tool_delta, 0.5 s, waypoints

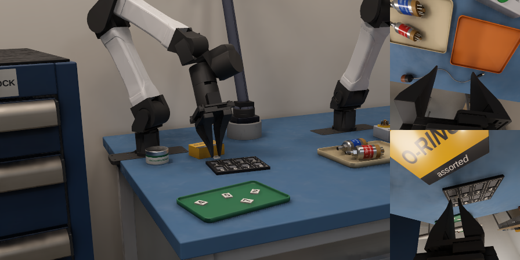R 36 277 1029, 18 88 -44, 96 -7 26, 14. L 541 192 1034, -4 100 3, 94 3 33, 75. Camera 310, -1 21 98, 100 4 0

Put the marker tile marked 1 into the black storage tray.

R504499503501502500498
